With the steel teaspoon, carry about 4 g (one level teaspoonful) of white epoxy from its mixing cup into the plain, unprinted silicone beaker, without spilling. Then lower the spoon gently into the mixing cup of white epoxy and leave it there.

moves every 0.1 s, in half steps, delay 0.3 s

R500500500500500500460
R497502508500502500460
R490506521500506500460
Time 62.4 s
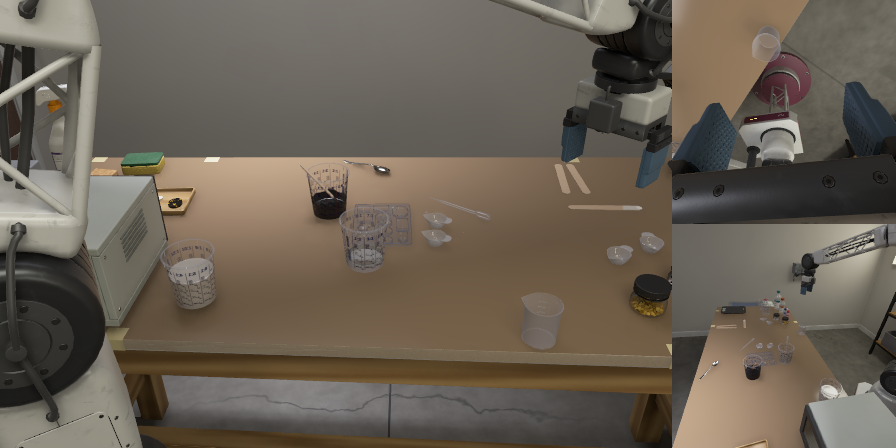C531 R586595436500600500564500423094e452500369

R479512545500510500500
R466520568500514500465
R456526588502520500500
R448530605502524498500
R445532613502526498500
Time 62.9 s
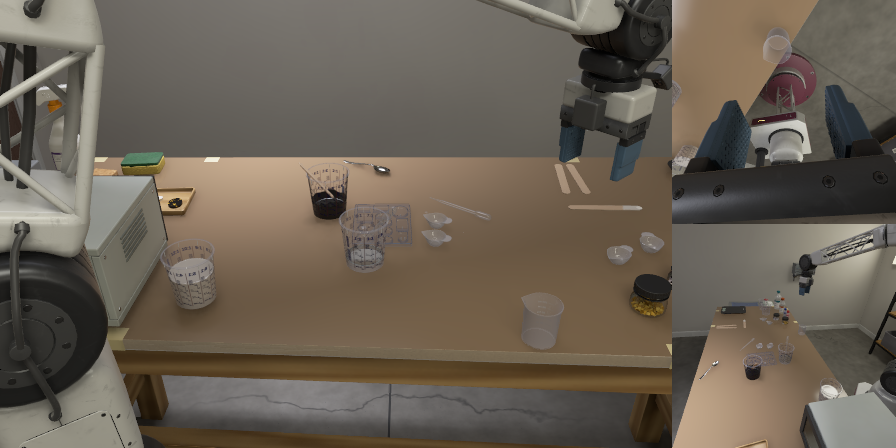C531 R581598444500600500559500419054e452500371

R443534615502526500500
R445532615502528500500
R443532615502528500500
R443534615502526498500
R443536613500526498500
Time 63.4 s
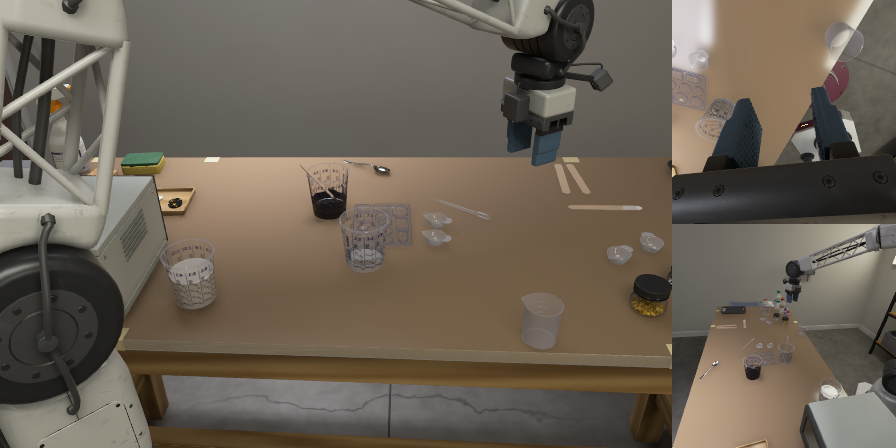C531 R567606473502600500538500408046e455502378

R445534613500526500500
R445536615502526500500
R445536615502526500500
R445536615502528498500
R445536615502528498500
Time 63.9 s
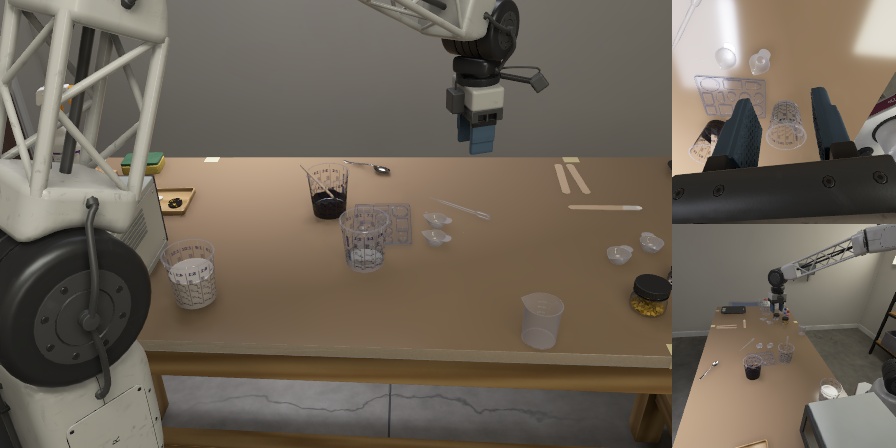C531 R552615504503600500515499401046e459505392

R443538613502526500500
R445538613500526500500
R445538613500526498500
R445540613502526498500
R445540613502526500500
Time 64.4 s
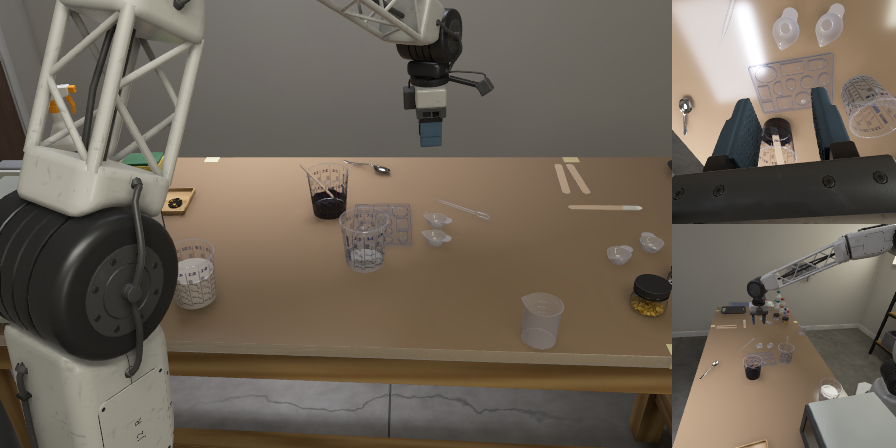C531 R537625534504600499490500401046e463511411

R447544613500526500500
R447546613500526498500
R447548611502526498500
R446550609502526500500
R448554607500524500500
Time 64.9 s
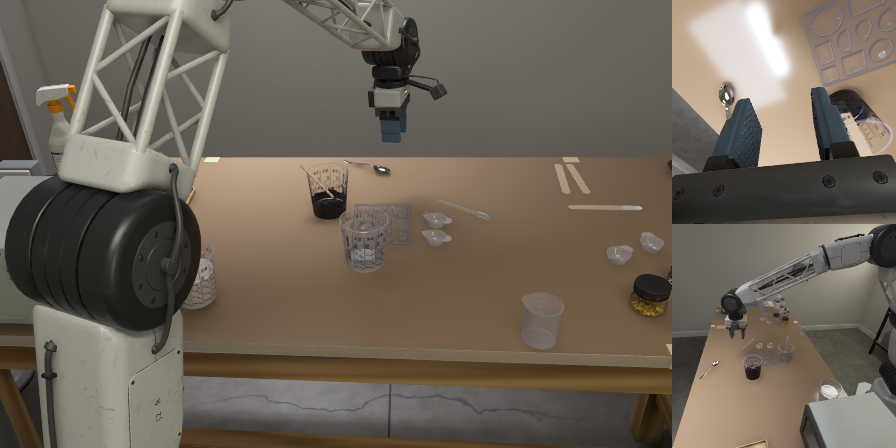C531 R522636564505600497466499406046e464521434

R448558605500524500500
R453562596500522498500
R460564585500520498500
R468566568502516500500
R476564551502512500500
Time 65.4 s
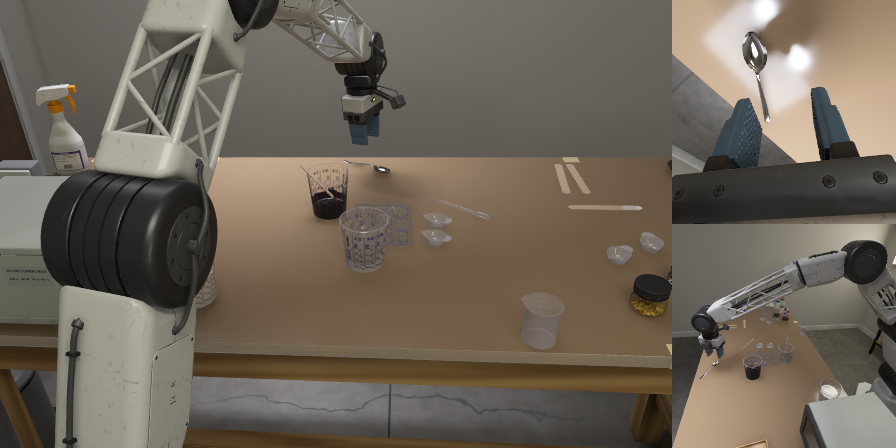C531 R508651591506600496446500416046e463535458

R484558534500508500500
R490554519500504500500
R497540510
R498530504
R500516502
